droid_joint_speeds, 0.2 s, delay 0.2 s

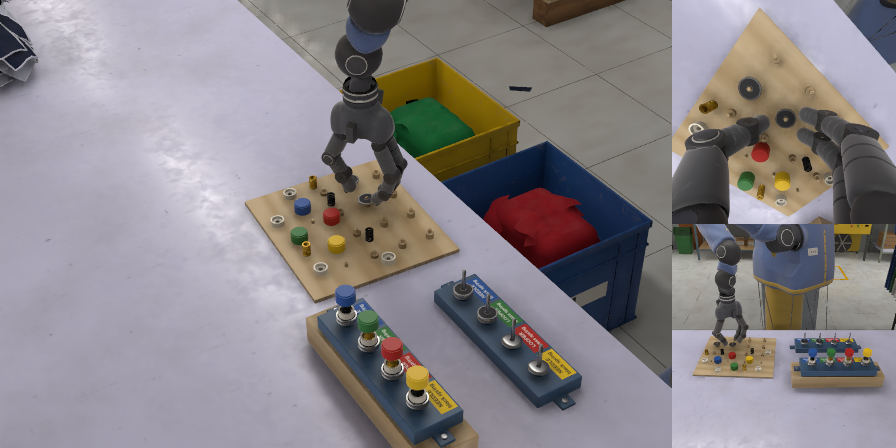R joints 18 124 -43 118 -56 19 19, 386 -761 950, 0 1 -100, 6 100 1, 36, tips 0 -30 176, 15 29 178, -15 29 178. Torso joints 626. Base. Camera 1848 -162 2124, -71 -32 -62, -38 92 -4

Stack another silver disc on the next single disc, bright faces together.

[-0.02, -0.03, -0.02, 0.00, 0.02, -0.03, -0.02, 0.76, 0.000, 0.000, 0.000, 0.000, 0.000, 0.000, 0.000, 0.000, 0.000, 0.000, 0.000, 0.000, 0.00]
